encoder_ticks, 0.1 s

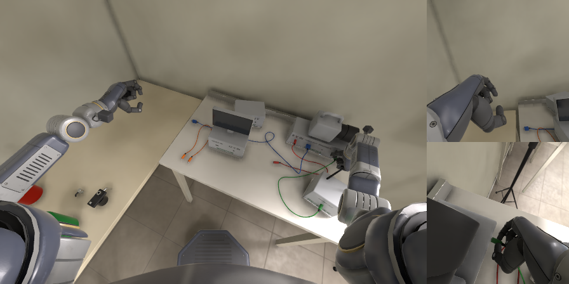R joints 54 46 -31 34 13 -62 97, 495 -593 50, 48 24 -84, -45 -76 -47, 0, tips 17 38 105, 18 58 108, 7 45 62, -10 43 56, -22 41 51. L joints 84 68 -95 104 82 -14 10, 556 254 373, 50 -50 -71, -82 -1 -57, 12, tips 17 -28 107, 18 -66 108, 6 -43 74, -10 -40 66, -21 -39 60. Torso joints 778. Base. Head 0 56. Camera 102 2 778, 56 0 -83, 0 -100 0
2657,2569,1696,2432,2195,1343,3148,0,17,38,105,18,58,108,7,45,62,-10,43,56,-22,41,51,3004,2823,967,3226,2981,1893,2163,12,17,-28,107,18,-66,108,6,-43,74,-10,-40,66,-21,-39,60,778,0,0,2048,2049,2685

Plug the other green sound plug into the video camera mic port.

2629,2605,1702,2372,2201,1364,3160,0,23,66,81,27,28,81,7,45,62,-10,43,56,-21,41,51,2998,2823,969,3222,2975,1892,2169,12,17,-28,106,18,-66,108,6,-43,74,-10,-40,66,-21,-39,60,778,0,0,2048,2049,2685
